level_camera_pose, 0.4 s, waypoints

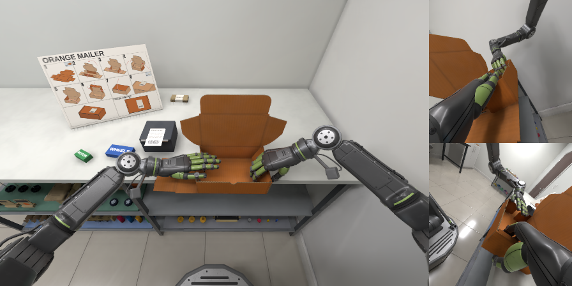R 173 512 309, -16 99 -5, -99 -16 1, 40, tips 16 29 125, 21 85 125, 4 83 125, -13 80 122, -28 77 110. L -62 530 314, 54 84 -1, -82 52 -22, 28, tips 51 -105 74, 27 -143 97, 4 -153 102, -17 -145 97, -40 -123 86. Base. Head 0 47. Camera 1337, 0 73 68, 100 0 0
R543628327484599495401484501040t500500500i500500500m500500500r500500500l500500500 L485633328554584499418552478028t500500500i500500500m500500500r500500500l500500500 B500500500 E500500

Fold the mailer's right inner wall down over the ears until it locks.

R544628328481596518402480501034t499506500r501500500l500501500 L484636327552585495416549476029t500500501m500501500r499500501l499509508
